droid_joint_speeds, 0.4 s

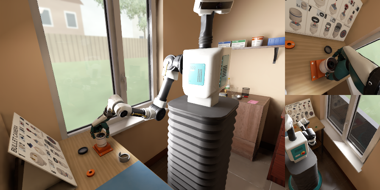R joints 12 11 105 -13 -88 38, 474 -352 85, 0 -1 -100, 76 -65 0, 40, tips 15 9 124, 15 84 125, 6 44 73, -10 41 64, -22 40 57. Torso joints 389. Base. Camera 742 326 520, -64 -72 -28, -74 68 -5

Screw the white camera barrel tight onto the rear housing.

[-0.18, 0.78, 0.15, 1.70, 0.44, -1.34, 0.59, 0.000, 0.000, 0.000, 0.000, 0.000, 0.000, 0.000, -0.001, 0.003, 0.000, -0.002, 0.003, 0.002, 0.000, 0.003, 0.000, 0.000, 0.000, 0.000]
